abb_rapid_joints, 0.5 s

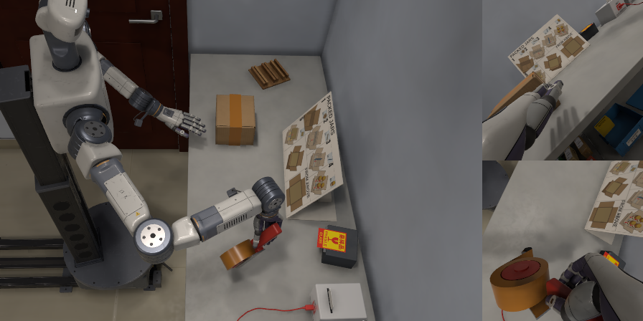R joints 65 72 -62 87 -102 90 133, 488 -529 266, -24 -57 -79, 46 65 -61, 13, tips 26 32 124, 20 64 125, 4 56 124, -10 44 112, -19 38 98. L joints -4 45 -50 118 -17 -33 50, 381 105 34, 29 -17 -94, -81 48 -33, 29, tips 55 -104 74, 27 -143 96, 5 -153 102, -17 -145 98, -40 -123 85. Torso joints 810. Base. Camera 172 -1073 1550, 22 54 -81, 95 -29 7
T_ROB_R: MoveAbsJ [65.0,72.2,-62.0,86.8,-102.3,89.6,133.2], vmax, fine, tool0;
T_ROB_R: g_MoveTo 13.3;
T_ROB_R: Set_thumb [26.3,31.9,124.2];
T_ROB_R: Set_index [19.6,64.3,124.7];
T_ROB_R: Set_middle [4.1,56.2,123.8];
T_ROB_R: Set_ring [-9.5,43.9,112.5];
T_ROB_R: Set_little [-19.2,38.2,98.2];
T_ROB_L: MoveAbsJ [-4.2,44.8,-49.7,118.3,-16.7,-32.6,50.4], vmax, fine, tool0;
T_ROB_L: g_MoveTo 29.3;
T_ROB_L: Set_thumb [55.4,-103.9,74.0];
T_ROB_L: Set_index [26.9,-143.1,96.5];
T_ROB_L: Set_middle [4.7,-153.4,102.1];
T_ROB_L: Set_ring [-17.3,-144.6,97.5];
T_ROB_L: Set_little [-39.8,-122.8,85.2];
Set_torso [810.0];
Set_base [0.0,0.0,0.0];

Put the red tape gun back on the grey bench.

T_ROB_R: MoveAbsJ [56.2,77.4,-58.6,89.6,-83.1,72.6,121.8], vmax, fine, tool0;
T_ROB_R: g_MoveTo 0.0;
T_ROB_R: Set_thumb [12.4,58.9,113.0];
T_ROB_R: Set_index [20.0,45.4,118.5];
T_ROB_R: Set_middle [4.3,51.8,121.8];
T_ROB_R: Set_ring [-10.6,38.8,109.1];
T_ROB_R: Set_little [-19.1,38.2,98.1];
T_ROB_L: MoveAbsJ [-4.3,44.8,-49.6,118.3,-16.8,-32.5,50.4], vmax, fine, tool0;
T_ROB_L: g_MoveTo 29.2;
T_ROB_L: Set_thumb [55.7,-104.0,74.0];
T_ROB_L: Set_index [26.9,-143.1,96.4];
T_ROB_L: Set_middle [4.8,-153.3,102.2];
T_ROB_L: Set_ring [-17.4,-144.6,96.9];
T_ROB_L: Set_little [-39.7,-122.8,85.3];
